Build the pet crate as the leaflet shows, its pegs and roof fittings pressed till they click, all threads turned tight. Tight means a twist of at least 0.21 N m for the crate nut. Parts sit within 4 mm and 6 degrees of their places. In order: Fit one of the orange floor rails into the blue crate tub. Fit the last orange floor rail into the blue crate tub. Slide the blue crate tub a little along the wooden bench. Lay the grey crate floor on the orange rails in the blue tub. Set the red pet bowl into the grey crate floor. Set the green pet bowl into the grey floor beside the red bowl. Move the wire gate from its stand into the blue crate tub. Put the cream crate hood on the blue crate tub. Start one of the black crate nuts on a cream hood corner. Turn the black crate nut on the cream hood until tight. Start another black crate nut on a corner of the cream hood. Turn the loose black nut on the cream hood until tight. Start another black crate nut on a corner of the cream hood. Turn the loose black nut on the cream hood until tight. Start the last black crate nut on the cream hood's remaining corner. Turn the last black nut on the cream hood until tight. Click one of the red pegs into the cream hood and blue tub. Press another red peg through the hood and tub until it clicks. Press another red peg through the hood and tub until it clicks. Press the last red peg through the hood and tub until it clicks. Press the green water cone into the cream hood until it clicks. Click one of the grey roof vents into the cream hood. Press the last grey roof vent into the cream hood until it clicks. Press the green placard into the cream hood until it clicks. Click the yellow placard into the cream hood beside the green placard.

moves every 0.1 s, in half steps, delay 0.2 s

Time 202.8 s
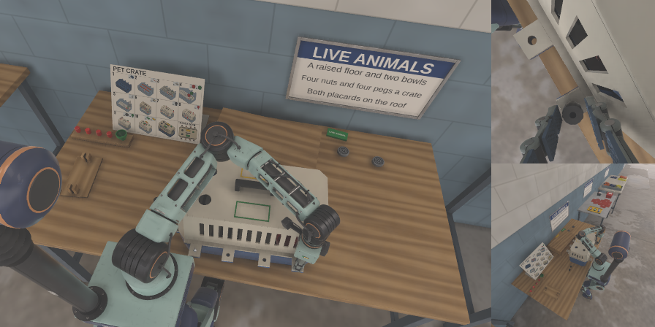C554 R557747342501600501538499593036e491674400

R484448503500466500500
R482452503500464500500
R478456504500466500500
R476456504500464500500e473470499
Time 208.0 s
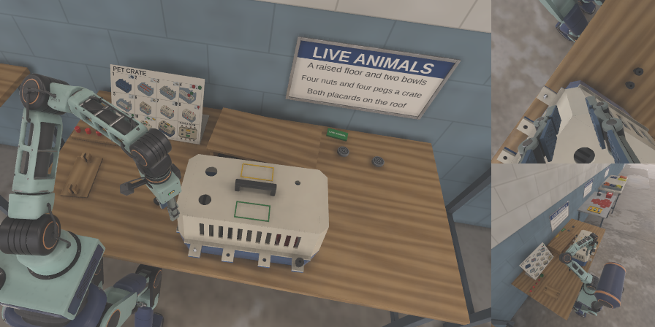C554 R457710365500600501433499574039e382648411

R478502512500482500500
R465504519500472500500
R458506524500466500500
R457508529500464500500
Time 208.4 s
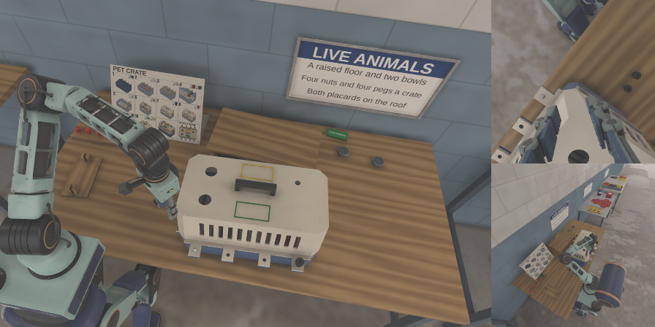C554 R454711367500600501426500568039e376647410

R457512529500462500500
R461518530500462500500
R468524533500462500503
R472532534500462500500
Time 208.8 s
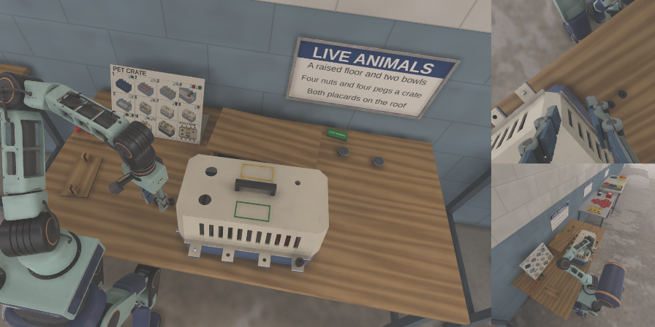C554 R444713373501600501410500544039e363646410

R477538531500464500500
R484540532500462500500
R490540532500462500500e483500495
R496542531500462500500e491500498
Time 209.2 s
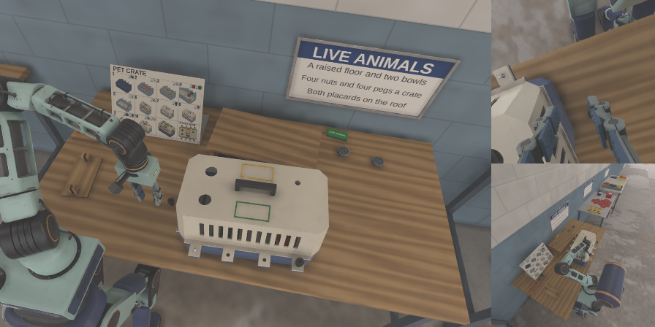C554 R438721380501600501401501517042e354646408

R498544533500462500500
R500542535500464500500
R502540534500464500503
R504542534502462500503
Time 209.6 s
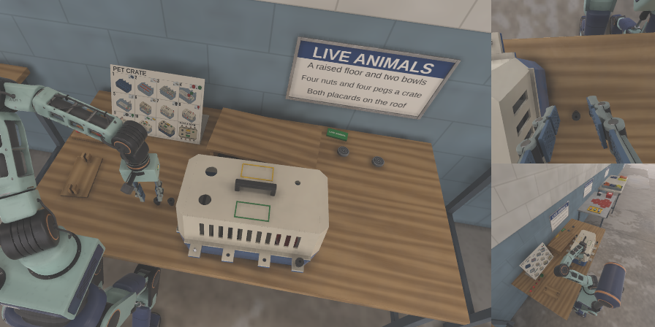C554 R437730387500600500401500488042e352646407

R504542534502462500500
R502542534502462500500
R504540534500462500500
R504540534500462500500e512506508
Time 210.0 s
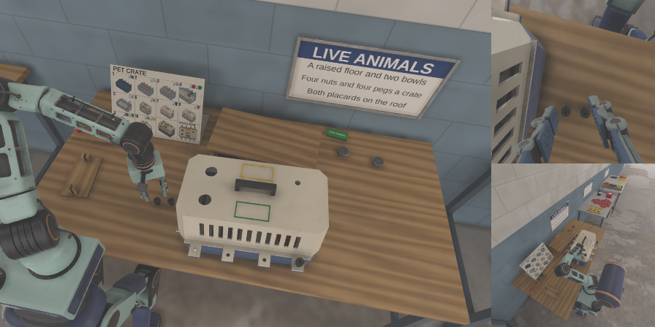C554 R438739395500600500408500460045e355645406

R504542534502462500500
R504542532502464498500
R506540533502464498500
R504542534500462500500
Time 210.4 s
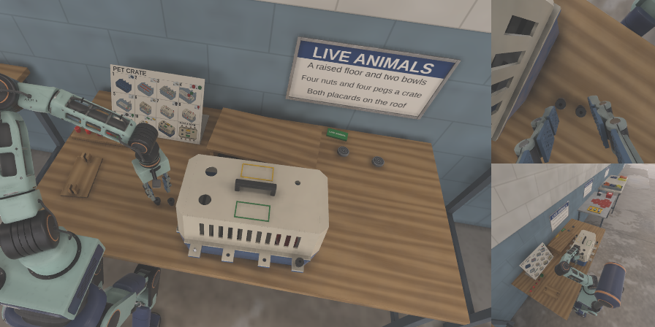C554 R439749402500600500424500435045e358646408

R504542534500462500500
R504540534502464500500e517514513
R504538532502468500500
R505534528500478500500
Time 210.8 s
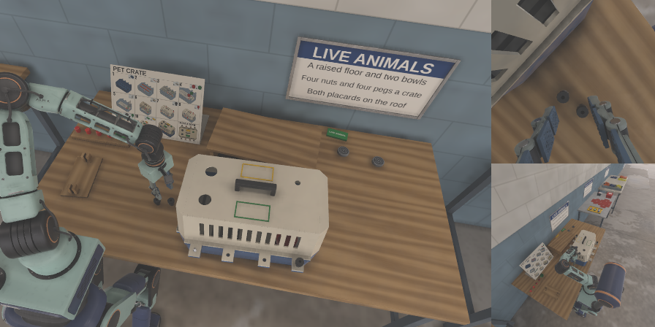C554 R440758410500600500446500416045e362648411

R504528522500488500500
R502516512
hold
hold
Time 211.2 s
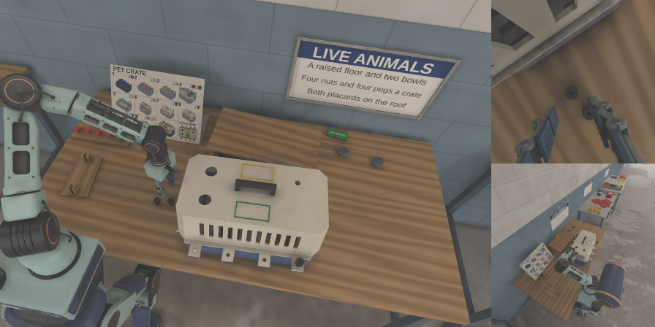C554 R441765415500600500459500409045e365651413

hold
hold
R500518500
R500540500
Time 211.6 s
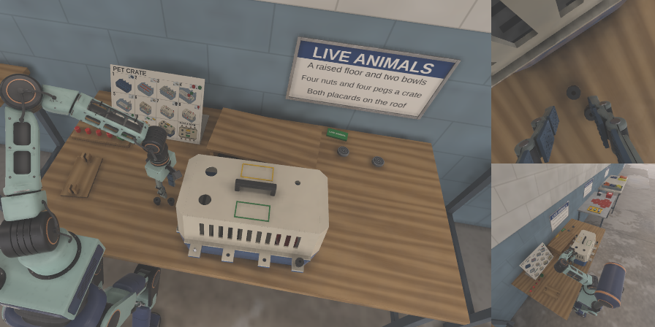C554 R441765415500600500458500409045e365651413

R502558500
R502566498502502500500e519534525
R502562500
R500552500
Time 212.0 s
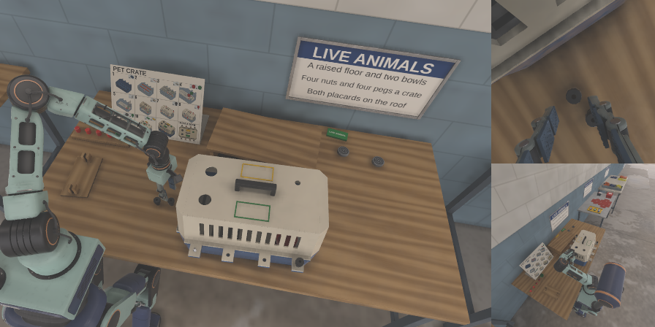C554 R441775415500600500458500409045e369657417

R500538500
R500526500
R500514500
hold
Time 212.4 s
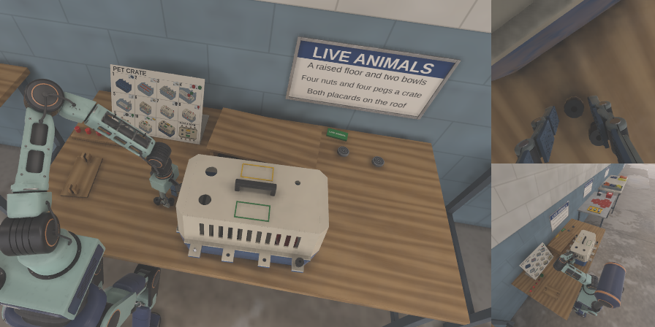C554 R441785415500600501458501409045e372661420

hold
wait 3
R500500502
hold
hold
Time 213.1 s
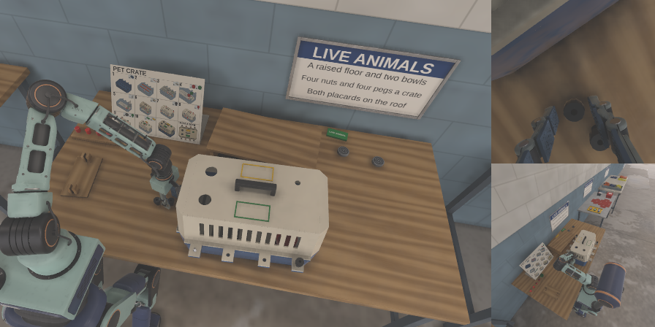C554 R441786415500600501458501409045e372662420

hold
R500500500500500500471
hold
hold
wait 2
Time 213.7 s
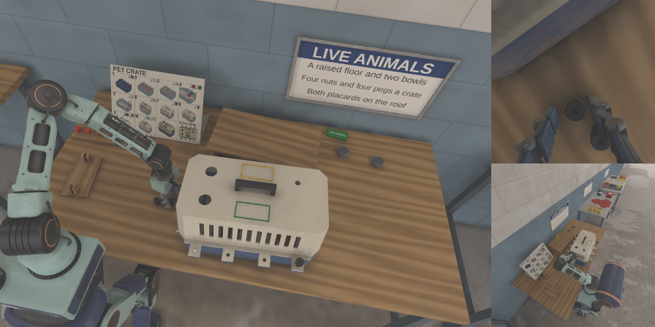C554 R441787415500600501458501409034e372662420

hold
hold
hold
hold
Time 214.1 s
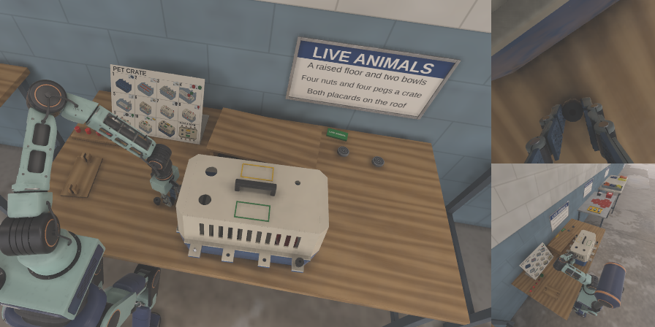C554 R441787415500600501458501409026e372662420

hold
R500478498500494500500
R500456500500488500500
R498448502500478500500e481470483
R499450504498468498500
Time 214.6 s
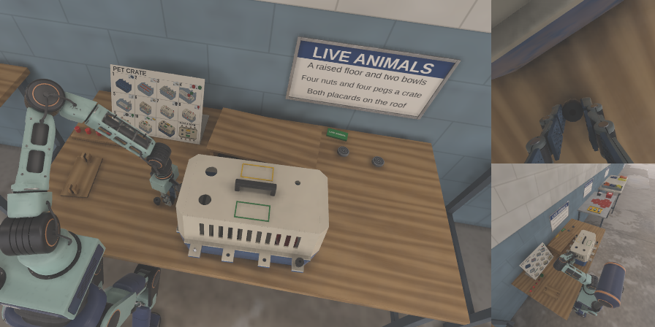C554 R441782415500600501462501408026e371658419

R499452506498462498500
R498452511500462500500
R499452515500462500500
R497454515500462500500
